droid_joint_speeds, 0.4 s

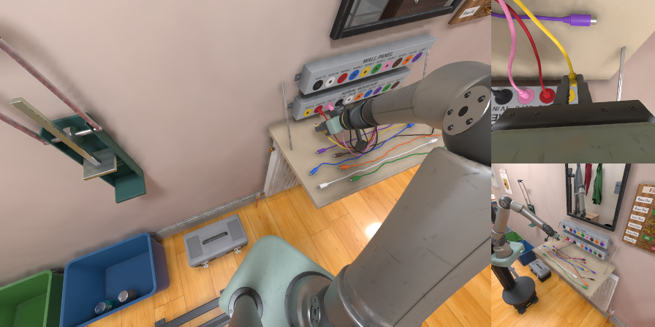R joints -22 23 -8 112 57 36 -97, 537 244 958, 22 53 -82, -92 39 0, 12. Torso joints 480. Camera -13 190 1476, 42 31 -85, 59 -81 0

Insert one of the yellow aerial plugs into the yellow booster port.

[-0.15, 0.06, -0.02, -0.09, 0.02, -0.23, 0.38, 1.00, 0.000]
